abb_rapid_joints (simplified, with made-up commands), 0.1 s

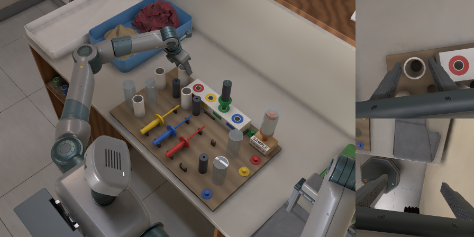R joints 5 133 22 93 -42 109 -162, 379 -467 478, 0 0 -100, 0 -100 0, 128. L joints 96 51 -93 80 -97 75 -150, 765 422 105, 34 0 -94, 0 -100 0, 64. Torso joints 588. Base. Camera -145 -535 1461, 41 45 -80, 74 -67 0
T_ROB_R: MoveAbsJ [5.1,133.0,22.3,92.9,-42.4,108.8,-161.8], v10, fine, tool0;
T_ROB_R: g_MoveTo 128.0;
T_ROB_L: MoveAbsJ [96.3,51.3,-93.1,80.0,-96.5,74.9,-150.1], v10, fine, tool0;
T_ROB_L: g_MoveTo 64.5;
Set_torso [588.0];
Set_base [0.0,0.0,0.0];

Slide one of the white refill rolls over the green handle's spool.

T_ROB_L: MoveAbsJ [95.3,51.5,-93.3,80.4,-97.1,73.7,-149.7], v80, fine, tool0;
